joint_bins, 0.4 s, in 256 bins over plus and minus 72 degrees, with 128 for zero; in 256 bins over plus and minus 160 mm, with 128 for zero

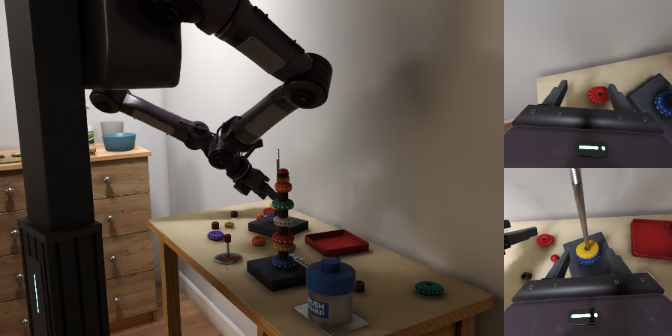R joints 56 18 -109 91 -23 -77 -42, 474 -26 862, 71 -14 -69, -19 -98 0, 71. L joints 32 37 -66 73 -11 -12 -127, 606 129 838, 63 -40 -67, -54 -84 0, 78. Torso joints 862. Base. Camera -467 -968 1214, 67 72 -20, 73 -68 -2

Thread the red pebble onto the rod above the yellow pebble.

152 140 105 150 134 140 129 93 119 121 126 130 146 112 130 181 128 128 128 128
